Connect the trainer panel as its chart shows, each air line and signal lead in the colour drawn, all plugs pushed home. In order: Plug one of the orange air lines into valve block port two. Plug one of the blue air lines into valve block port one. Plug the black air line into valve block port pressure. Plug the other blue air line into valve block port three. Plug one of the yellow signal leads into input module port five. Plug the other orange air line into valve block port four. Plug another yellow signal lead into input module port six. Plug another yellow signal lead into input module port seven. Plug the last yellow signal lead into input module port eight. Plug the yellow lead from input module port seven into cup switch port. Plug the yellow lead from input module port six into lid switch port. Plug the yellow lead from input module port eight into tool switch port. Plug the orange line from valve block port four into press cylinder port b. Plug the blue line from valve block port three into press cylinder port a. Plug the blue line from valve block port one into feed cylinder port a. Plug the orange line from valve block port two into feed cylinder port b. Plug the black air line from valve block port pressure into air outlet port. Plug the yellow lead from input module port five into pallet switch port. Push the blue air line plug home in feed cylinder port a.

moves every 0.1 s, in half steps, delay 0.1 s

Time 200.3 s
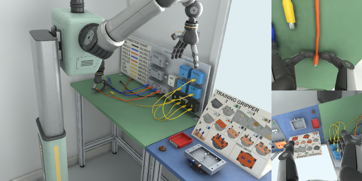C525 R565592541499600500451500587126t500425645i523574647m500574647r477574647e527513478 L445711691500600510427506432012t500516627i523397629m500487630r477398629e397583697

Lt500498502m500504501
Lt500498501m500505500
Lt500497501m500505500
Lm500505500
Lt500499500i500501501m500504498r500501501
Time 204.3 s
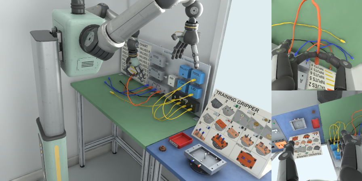C525 R565592541499600500451500587126t500425645i523574647m500574647r477574647e526514478 L511662657506599508412502547000t500512628i523423645m500495631r477423646e451562689

L598500505500546500500t500489494m500518488
L592502507502542499500t500488492m500520485
L579512509502536499500t500486491m500522483e555504463
L558522512502528499500t500485490m500524481e544508468
L539532516502522499500t500484489m500525480
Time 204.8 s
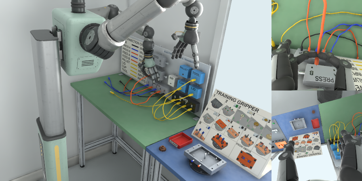C525 R565592541499600500451500587126t500425645i523574647m500574647r477574647e527513477 L535665659508600506435501576000t500511628i523423645m500495630r477423646e466562679

L524536520502516499500
L516526515500510497500t500485490m500523482
L507516510t500489493i500502501m500518487r500501500
L501508504500502500500t500492496i500503501m500513492r500502500
Li500501500
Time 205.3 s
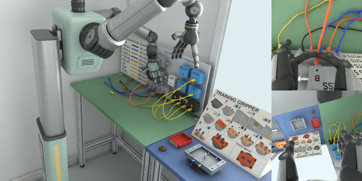C525 R565592541499600500451500587126t500425645i523574647m500574647r477574647e527513477 L540672663509599506442500581000t500511628i523424646m500495631r477424646e470567677

L499498498502500499500t500492496r500499500
Li500498499
hold
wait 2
L496498501
L494498502
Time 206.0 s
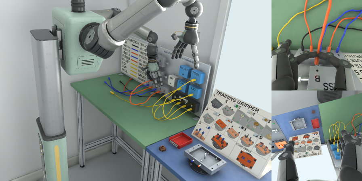C525 R565592541499600500451500587126t500425645i523574647m500574647r477574647e527513477 L540672663509599506442500581000t500512629i523424645m500495631r477423646e470567677

hold
hold
hold
L501492504
L505486506
L507484510
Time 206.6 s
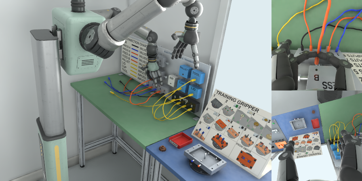C525 R565592541499600500451500587126t500425645i523574647m500574647r477574647e527513477 L541670664509599506442500581000t500512629i523424645m500495631r477423646e469566677

L505488511
L507494510
L508502507
L506502505
L505498506
